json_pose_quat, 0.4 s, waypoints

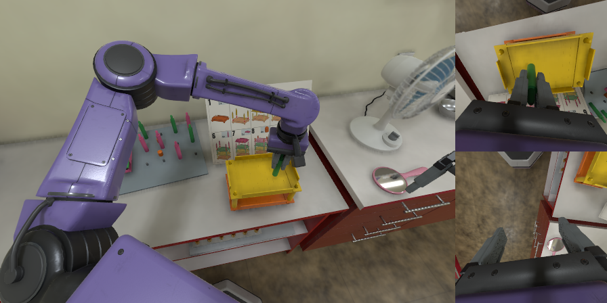R 400 -234 372, 0 0 -100, 56 83 0, 94. L 493 52 210, 0 1 -100, -28 96 1, 17. Base. Head 27 51. Camera 118 34 691, 56 28 -78, 45 -89 0
{"right": {"position": [0.400, -0.234, 0.372], "rotation": [0.001, -0.295, -0.956, 0.000], "gripper": 0.094}, "left": {"position": [0.493, 0.052, 0.210], "rotation": [0.000, 0.140, -0.990, -0.006], "gripper": 0.017}, "base": [0.000, 0.000, 0.000], "head": [0.465, 0.891]}

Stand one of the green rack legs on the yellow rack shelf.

{"right": {"position": [0.401, -0.233, 0.372], "rotation": [0.001, -0.295, -0.956, -0.001]}, "left": {"position": [0.501, -0.022, 0.212], "rotation": [-0.001, 0.105, -0.994, -0.002], "gripper": 0.000}}
